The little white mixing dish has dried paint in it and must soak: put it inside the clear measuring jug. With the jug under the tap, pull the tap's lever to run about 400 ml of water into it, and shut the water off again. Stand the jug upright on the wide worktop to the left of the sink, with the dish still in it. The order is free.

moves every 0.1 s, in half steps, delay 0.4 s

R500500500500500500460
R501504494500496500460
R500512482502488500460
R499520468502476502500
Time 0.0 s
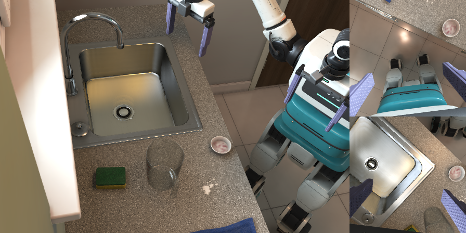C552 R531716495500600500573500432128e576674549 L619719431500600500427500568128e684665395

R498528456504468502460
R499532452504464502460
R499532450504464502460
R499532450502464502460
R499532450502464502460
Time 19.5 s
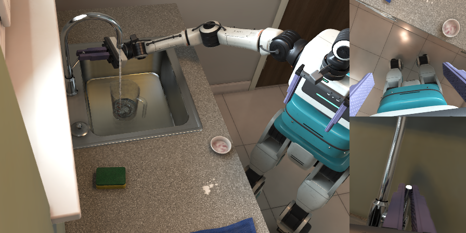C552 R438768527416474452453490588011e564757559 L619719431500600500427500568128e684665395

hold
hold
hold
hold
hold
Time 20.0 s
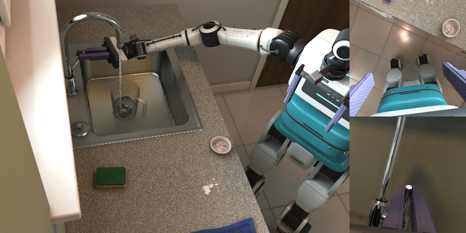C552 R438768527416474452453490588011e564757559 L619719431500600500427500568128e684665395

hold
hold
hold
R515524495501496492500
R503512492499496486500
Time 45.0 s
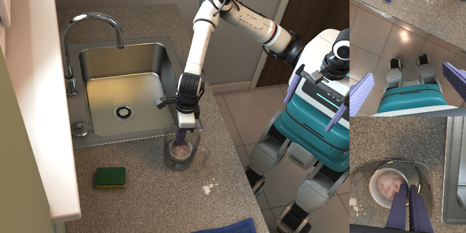C552 R533783445500600495492505600006e553691517 L619719431500600500427500568128e684665395

R500516500
R500508500
R500502500
hold
hold
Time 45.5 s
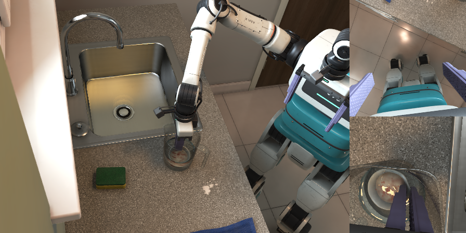C552 R533793444500600495492505600006e551695514 L619719431500600500427500568128e684665395

R500500496500500500510
R501500494500500500507
hold
hold
hold
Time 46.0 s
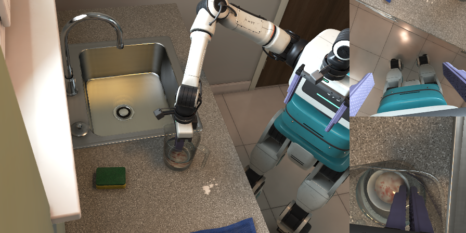C552 R533794444500600495492505600006e551695514 L619719431500600500427500568128e684665395

hold
hold
hold
R500488500
R500472498
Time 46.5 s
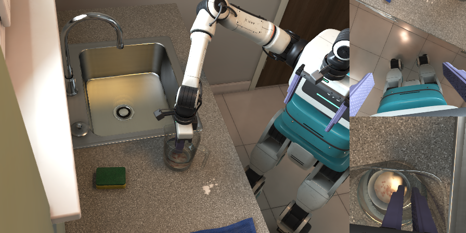C552 R533794444500600495492505600013e551695513 L619719431500600500427500568128e684665395

R500454496
R501440494e507484509
R501424494e511480511
R500412496e515474510
R500408496e516472506
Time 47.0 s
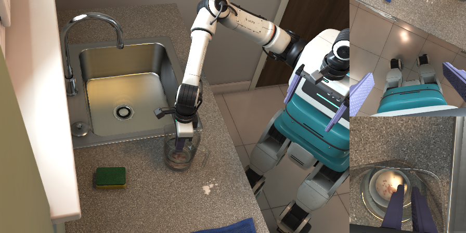C552 R533791444500600495492505600013e551694514 L619719431500600500427500568128e684665395

R502408498
R515414511
R528420527
R538434540
R540448544
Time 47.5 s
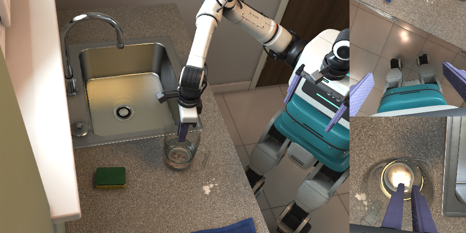C552 R533769442500600494492506600013e555687516 L619718431500600500427500568128e684665395

R533466533
R520480520e504500520
R509492509
hold
R500500500
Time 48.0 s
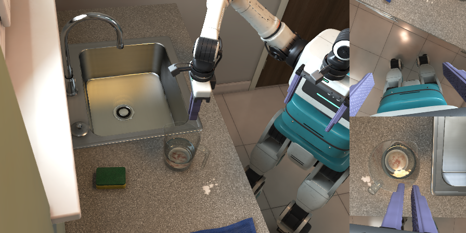C552 R541749450500600494492506599013e561680526 L619719431500600500427500568128e684665395

hold
hold
hold
hold
hold
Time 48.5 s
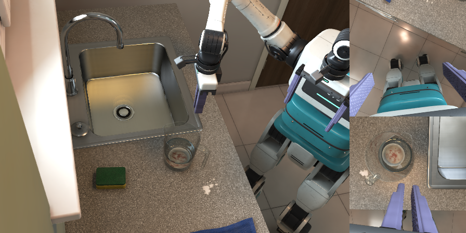C552 R544746453500600495492505600013e561680529 L619719431500600500427500568128e684665395

hold
hold
hold
hold
hold
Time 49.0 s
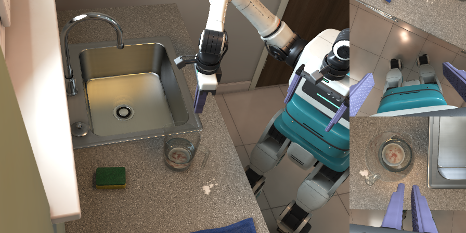C552 R544746453500600495492505600013e561680529 L619719431500600500427500568128e684665395

hold
hold
hold
hold
hold
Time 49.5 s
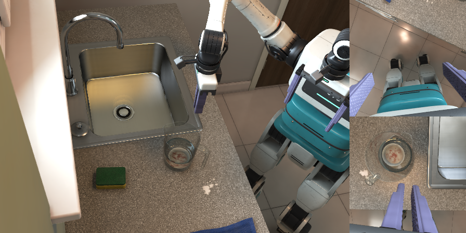C552 R544746453500600495492505600013e561680529 L619719431500600500427500568128e684665395

hold
hold
hold
hold
hold
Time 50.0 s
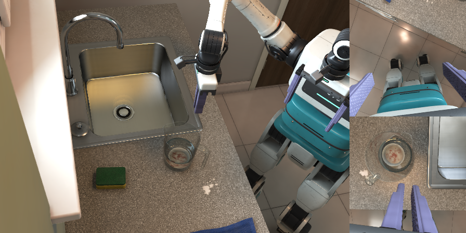C552 R544746453500600495492505600013e561680529 L619719431500600500427500568128e684665395

done
